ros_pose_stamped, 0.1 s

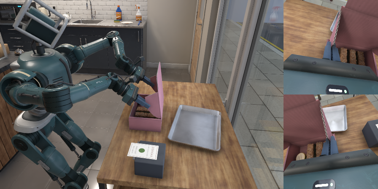R 581 -91 147, 82 2 -57, 2 -100 0, 2. L 579 134 149, 82 1 -58, 1 -100 0, 2. Base. Camera 681 -919 662, -13 87 -48, 99 15 0
right_pose: {position: {x: 0.5808, y: -0.0909, z: 0.1472}, orientation: {x: -0.885, y: -0.007, z: -0.466, w: 0.006}}
right_gripper: {position: 0.0023}
left_pose: {position: {x: 0.5793, y: 0.1340, z: 0.1489}, orientation: {x: -0.888, y: -0.006, z: -0.459, w: 0.005}}
left_gripper: {position: 0.0023}
base: {forward: 0.0000, left: 0.0000, turn_left: 0.000}

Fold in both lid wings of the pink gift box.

right_pose: {position: {x: 0.5712, y: -0.0918, z: 0.1356}, orientation: {x: -0.847, y: -0.006, z: -0.531, w: 0.009}}
right_gripper: {position: 0.0000}
left_pose: {position: {x: 0.5685, y: 0.1332, z: 0.1373}, orientation: {x: -0.852, y: -0.004, z: -0.524, w: 0.008}}
left_gripper: {position: 0.0000}
base: {forward: 0.0001, left: 0.0000, turn_left: 0.000}
